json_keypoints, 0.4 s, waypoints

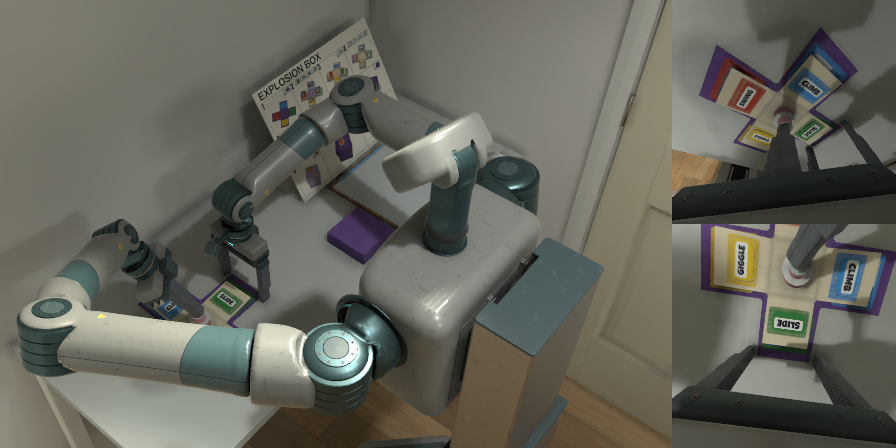R 544 -4 12, 0 0 -100, 100 0 0, 110. L 543 140 58, -34 -34 -88, 71 -71 0, 0. Base. Camera -356 746 1431, 44 -52 -73, -77 -64 0
{"right": {"points": [544.4, -3.5, 132.1, 479.3, -3.6, 12.3, 609.0, -3.6, 12.0]}, "left": {"points": [583.5, 180.2, 163.3, 550.2, 132.9, 57.7, 536.0, 147.0, 57.8]}, "base": [0.0, 0.0, 0.000]}

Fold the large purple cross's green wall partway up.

{"right": {"points": [544.4, -3.4, 131.1, 487.9, -3.5, 11.2, 600.5, -3.5, 11.1]}, "left": {"points": [583.4, 180.0, 160.0, 550.5, 132.8, 54.2, 536.3, 146.9, 54.2]}, "base": [0.0, 0.1, 0.000]}
